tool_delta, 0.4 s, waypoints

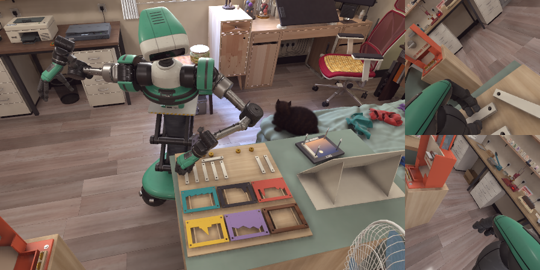R -655 616 986, 0 100 0, -72 0 -70, 96, tips 15 -12 123, 21 106 124, 4 106 125, -13 107 122, -28 104 102. L -79 901 770, 0 100 0, 99 0 17, 12, tips 15 -33 124, 24 -59 126, 6 -60 125, -10 -40 60, -21 -39 55. Base. Camera 925, 0 66 75, 100 0 0

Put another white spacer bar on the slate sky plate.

R500500500t500500500m500500500 L500500491500500500488t501491497i499505498m500504498r500499497l500499497 B500500500
